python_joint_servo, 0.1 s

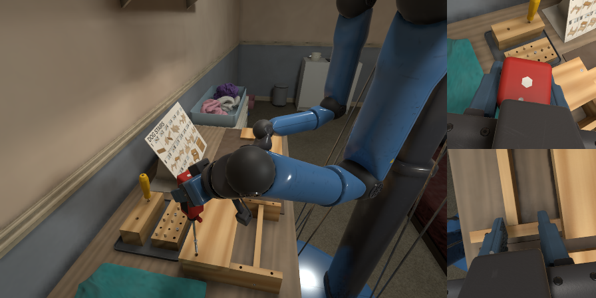R joints -35 -9 100 27 -73 -59, 322 71 128, -1 52 -85, 100 1 0, 40. L joints 38 -1 120 47 -95 -56, 482 321 332, 65 -42 -64, -54 -84 0, 46. Torso joints 833. Base. Camera 325 693 681, 16 -84 -52, -98 -19 0
right.servo_j([-0.607, -0.160, 1.738, 0.469, -1.281, -1.037])
right.gripper.move(0.040)
left.servo_j([0.655, -0.022, 2.096, 0.816, -1.653, -0.978])
left.gripper.move(0.046)
torso.move(0.833)
base.move(0.000, 0.000, 0.000)

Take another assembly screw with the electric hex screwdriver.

right.servo_j([-0.608, -0.161, 1.739, 0.468, -1.280, -1.036])
left.servo_j([0.657, -0.024, 2.097, 0.815, -1.653, -0.979])
left.gripper.move(0.036)
